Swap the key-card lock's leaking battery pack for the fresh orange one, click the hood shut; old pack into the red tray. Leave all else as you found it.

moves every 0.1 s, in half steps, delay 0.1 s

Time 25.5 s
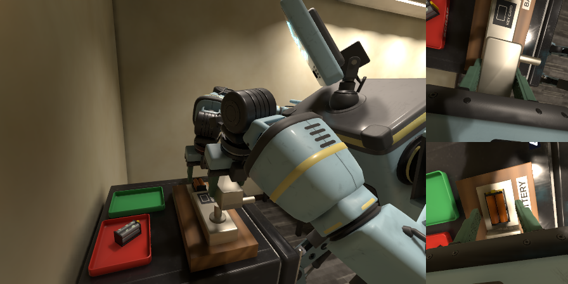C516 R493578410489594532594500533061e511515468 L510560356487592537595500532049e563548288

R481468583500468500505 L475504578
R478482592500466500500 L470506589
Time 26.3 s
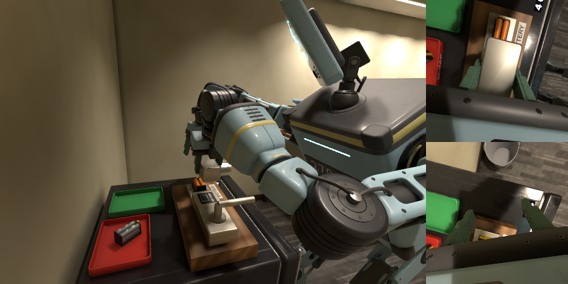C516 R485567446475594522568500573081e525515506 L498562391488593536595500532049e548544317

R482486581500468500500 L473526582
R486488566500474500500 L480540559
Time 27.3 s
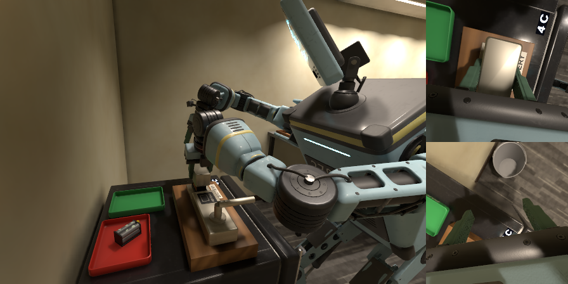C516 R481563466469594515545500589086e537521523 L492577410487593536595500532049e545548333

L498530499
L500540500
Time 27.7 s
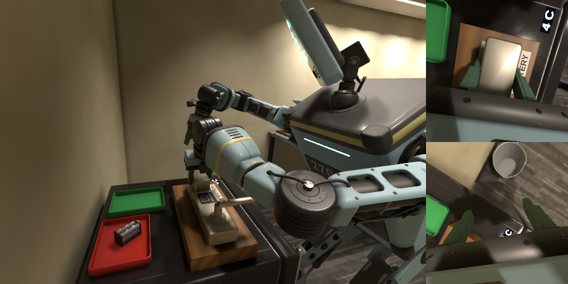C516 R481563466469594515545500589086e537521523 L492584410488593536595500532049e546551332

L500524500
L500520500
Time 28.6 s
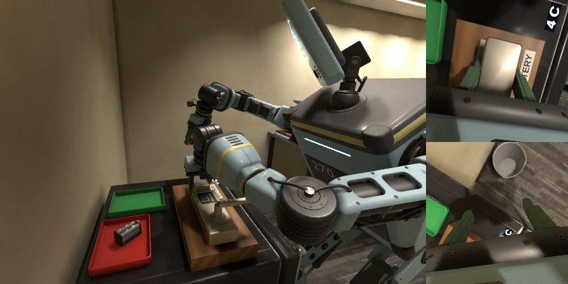C516 R481563466469594515545500589086e537521523 L492587409487592536595501532049e546554332

L500504500
L500498500
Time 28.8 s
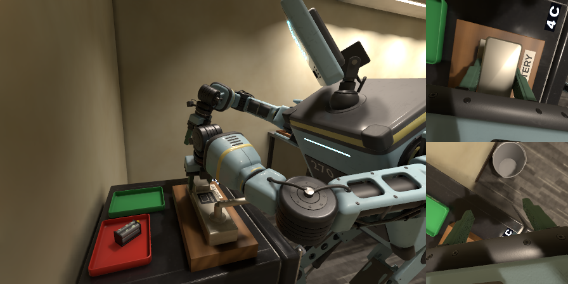C516 R481563466469594515545500589086e537521523 L492587409487592536595500532049e546554332

L500496500
hold
hold
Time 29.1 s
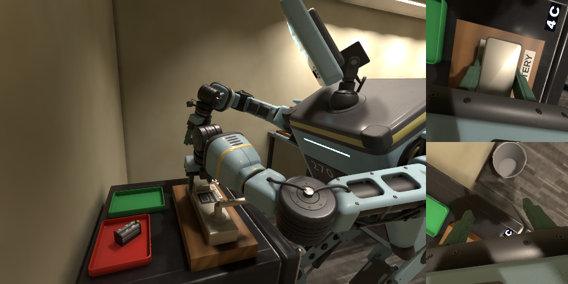C516 R481563466469594515545500589086e537521523 L492587409487592536595500532049e546554331

L500498500498500499528
L500496500
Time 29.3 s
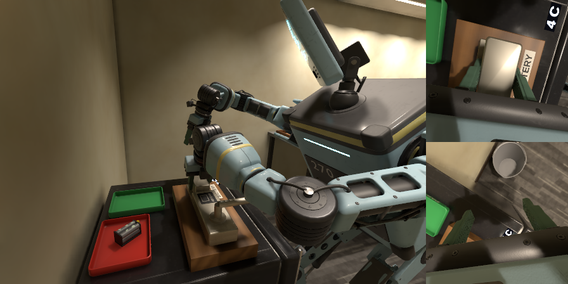C516 R481563466469594515545500589086e537521523 L492587409487592536595500532050e546554331

L502478496
L504454491500500500507
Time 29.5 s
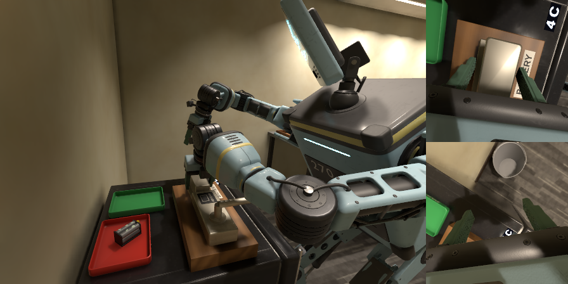C516 R481563466469594515545500589086e537521523 L492585409488593536595500532077e546552332

L511428483500500500500
L519414473498500499508
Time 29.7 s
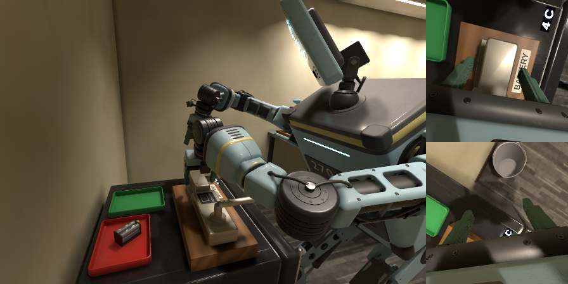C516 R481563466469594515545500589086e537521523 L493578408487592536595501532079e546549330

L537416463
L554426453500500500508e508484449
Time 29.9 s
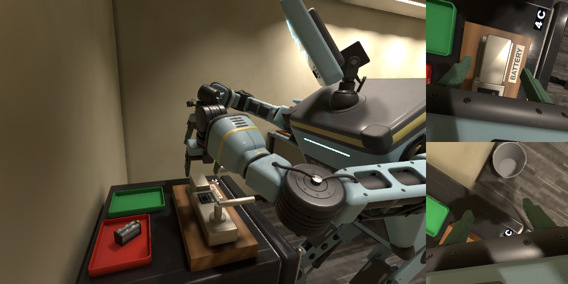C516 R481563466469594515545500589086e537521523 L495570405487593535595501532087e545546329

L562438448e513494442
L562448449501500498504e514492445
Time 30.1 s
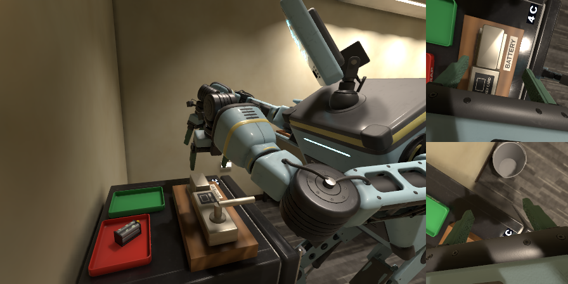C516 R481563466469594515545500589086e537521523 L503561398487592536595501532095e547544320

L548462461e511488457
Re502494501 L533474472e508490471
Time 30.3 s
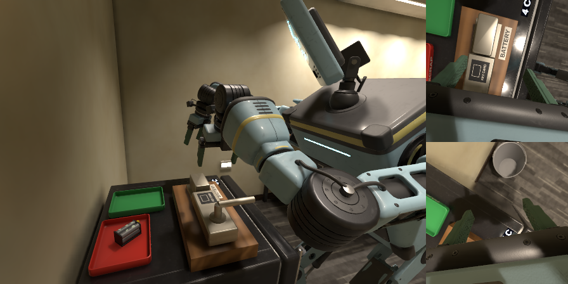C516 R481563466469594515545500589086e537521523 L508558395487592536595501532099e548543317

L517486485e503494486
Le502498496
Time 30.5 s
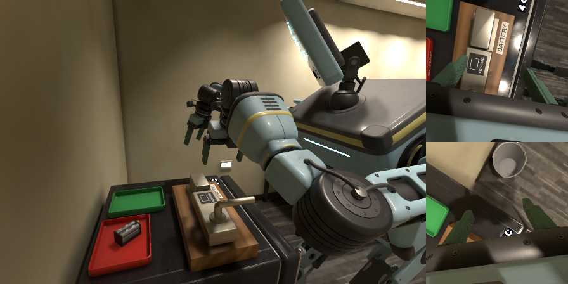C516 R481563466469594515545500589086e537520523 L511555392487592536595501532099e549542313

hold
hold
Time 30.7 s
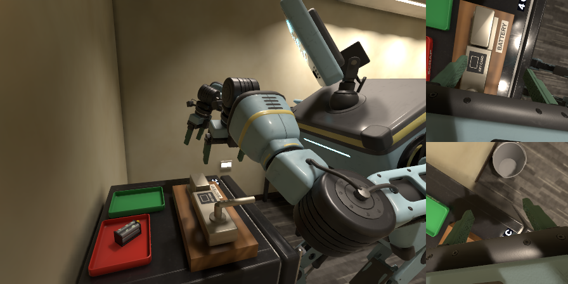C516 R481563466469594515545500589086e537520523 L511555392488593536595500532099e549542313

hold
hold
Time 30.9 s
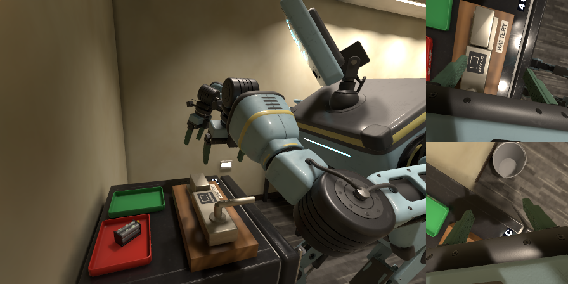C516 R481563466469594515545500589086e537520523 L511555392488593536595500532099e549542313

hold
hold
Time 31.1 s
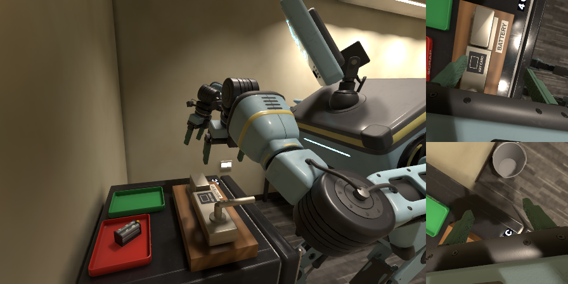C516 R481563466469594515545500589086e537520523 L511555392488593536595500532099e549542313

hold
hold
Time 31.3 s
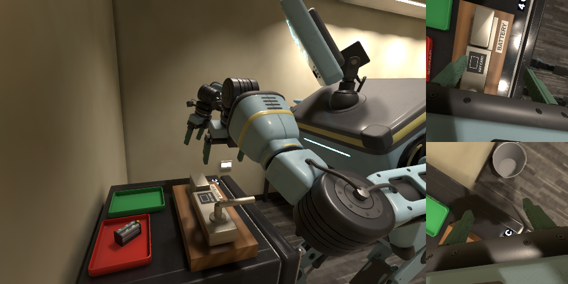C516 R481563466469594515545500589086e537520523 L511555392488593536595500532099e549542313

hold
hold
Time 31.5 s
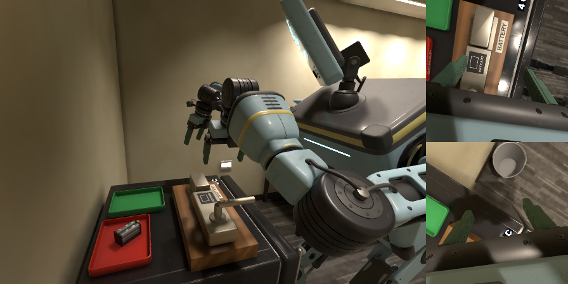C516 R481563466469594515545500589086e537520523 L511555392488593536595500532099e549542313

hold
hold
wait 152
done
